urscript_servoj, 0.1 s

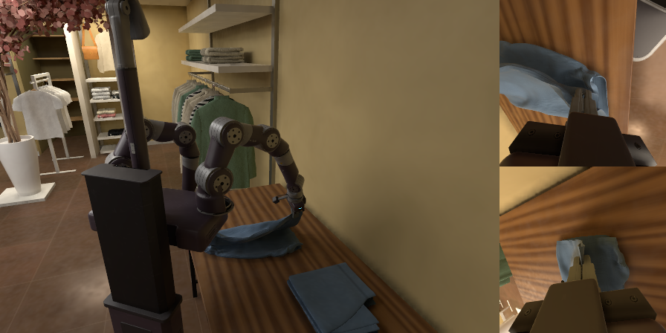R joints 39 20 73 58 60 20 -38, 446 -417 168, 42 4 -91, -75 -54 -37, 6. L joints -46 32 60 94 -12 -26 -106, 269 -56 96, 16 -30 -94, -25 91 -33, 5. Torso joints 863. Base. Camera -769 -579 877, 89 28 -36, 30 -95 -1
servoj([0.6780, 0.3569, 1.2675, 1.0124, 1.0478, 0.3435, -0.6630]) # right
rq_move(238) # right
servoj([-0.8032, 0.5630, 1.0477, 1.6421, -0.2056, -0.4554, -1.8530]) # left
rq_move(241) # left
set_torso([0.863])
set_base([0.000, 0.000, 0.0000])

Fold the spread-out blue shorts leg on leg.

servoj([0.7493, 0.3811, 1.3876, 0.8730, 1.1559, 0.4167, -0.8125]) # right
rq_move(245) # right
servoj([-0.8295, 0.5539, 1.0763, 1.6313, -0.1554, -0.4717, -2.0222]) # left
rq_move(255) # left
